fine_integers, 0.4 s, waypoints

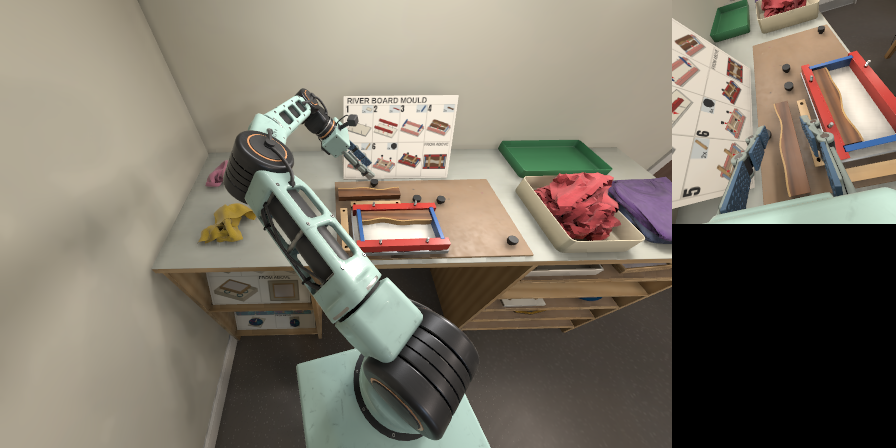R 625 -144 149, -14 -67 -73, -98 19 1, 58. Base. Camera -6 117 669, 62 -15 -77, -24 -97 0
62496,-14412,14869,15782,-19165,6194,5771,0,0,0

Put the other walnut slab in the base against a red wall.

63452,-13799,6958,15937,-19177,6174,5771,2,6,1
